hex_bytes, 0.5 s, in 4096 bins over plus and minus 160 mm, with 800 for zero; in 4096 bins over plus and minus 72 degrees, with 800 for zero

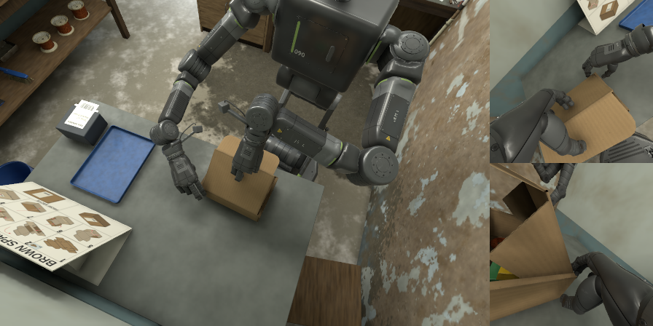R -124 845 280, 28 92 -28, 35 -37 -86, 40, tips 15 19 124, 24 74 126, 6 74 126, -10 40 66, -21 39 60. L 29 720 329, 13 96 27, 42 -30 86, 72, tips 15 -4 124, 24 -90 125, 6 -91 126, -10 -40 66, -22 -39 59. Base. Camera 900, 4 91 41, 100 -4 0

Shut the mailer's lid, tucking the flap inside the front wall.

8157DA7F780080080095980080080080080080080080080080080080080080080080779E93D9E38057F8420800800800800800800800800800800800800800800800800800800
